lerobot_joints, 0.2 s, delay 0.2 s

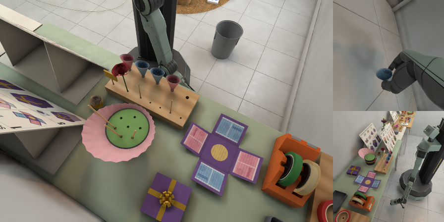R joints -57 15 57 -47 -71 56, 457 305 87, 5 -46 -89, 99 13 -1, 18, tips 20 29 148, 21 79 150, 8 54 76, -13 52 67. Torso joints 111. Camera 944 165 1369, -46 -2 -89, -11 99 4
{"j1.pos": -56.8, "j2.pos": 14.7, "j3.pos": 57.3, "j4.pos": -46.8, "j5.pos": -71.4, "j6.pos": 55.5, "grip.pos": 16, "thumb_x.pos": 19.8, "thumb_y.pos": 29.2, "thumb_z.pos": 148.5, "index_x.pos": 20.8, "index_y.pos": 79.2, "index_z.pos": 149.6, "middle_x.pos": 8.2, "middle_y.pos": 54.2, "middle_z.pos": 75.7, "ring_x.pos": -13.3, "ring_y.pos": 51.9, "ring_z.pos": 66.9, "t1.pos": 111.2}

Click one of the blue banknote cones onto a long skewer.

{"j1.pos": -58.6, "j2.pos": 12.5, "j3.pos": 72.3, "j4.pos": -44.5, "j5.pos": -81.8, "j6.pos": 47.2, "grip.pos": 3, "thumb_x.pos": 20.4, "thumb_y.pos": 36.9, "thumb_z.pos": 147.0, "index_x.pos": 21.5, "index_y.pos": 72.9, "index_z.pos": 147.9, "middle_x.pos": 8.3, "middle_y.pos": 53.5, "middle_z.pos": 76.3, "ring_x.pos": -13.3, "ring_y.pos": 52.3, "ring_z.pos": 66.9, "t1.pos": 111.2}
